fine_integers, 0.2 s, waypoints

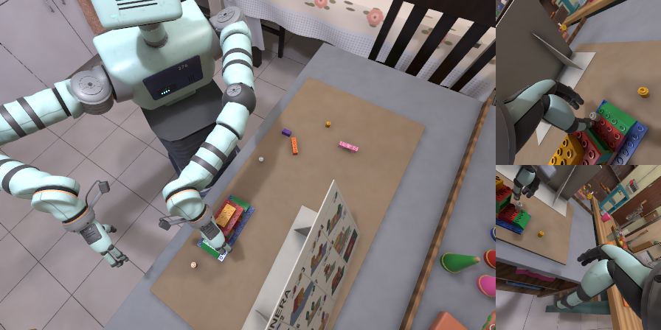R 520 -354 150, 0 0 -100, 100 0 0, 76, tips 12 -5 104, 17 84 105, 3 84 105. L 637 -126 90, -2 2 -100, -97 -23 1, 28, tips 12 -19 104, 17 -60 105, 4 -60 105. Base. Camera 802 -76 819, -41 17 -90, 50 86 -6
51951,-35356,14987,22160,22265,-40,7642,1243,-512,10425,1730,8386,10528,350,8395,10512,63687,-12598,9044,-24610,19402,442,2839,1216,-1871,10435,1750,-5976,10529,355,-5964,10515,0,0,0

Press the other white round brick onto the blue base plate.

51976,-35357,14956,22159,22263,-58,7665,1235,-530,10420,1736,8417,10533,345,8426,10513,63677,-12659,9399,-24612,19405,452,2836,1228,-1854,10438,1745,-5988,10527,359,-5973,10512,-9,-25,-3
